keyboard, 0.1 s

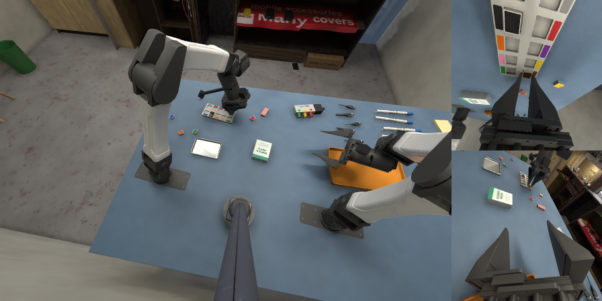R 315 516 299, -76 35 56, 26 -62 74, 75. L 23 601 509, 33 94 -8, 33 -4 94, 19. Camera 1426, 0 88 47, 100 0 0

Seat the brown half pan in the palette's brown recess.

L> z11
